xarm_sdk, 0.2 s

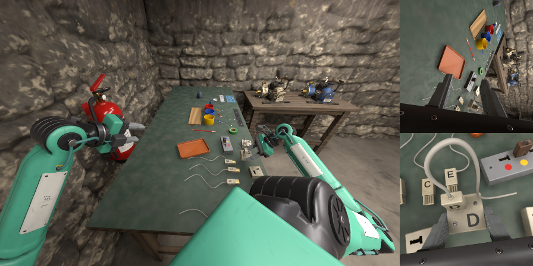R 276 -595 50, 50 37 -78, 62 -78 3, 54. L 546 -183 276, 26 -80 -54, -17 -59 79, 45. Camera 113 -65 569, 56 -57 -60, -72 -70 0
right.set_servo_cartesian([275.8, -595.3, 49.6, 178.0, -38.3, 39.8])
right.set_gripper_position(419)
left.set_servo_cartesian([546.2, -182.6, 276.0, 124.5, -17.0, 6.8])
left.set_gripper_position(345)

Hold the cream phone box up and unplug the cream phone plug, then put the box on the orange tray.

right.set_servo_cartesian([304.3, -574.1, 84.4, 171.7, -37.4, 45.2])
right.set_gripper_position(342)
left.set_servo_cartesian([539.3, -203.0, 276.3, 125.6, -10.7, 11.0])
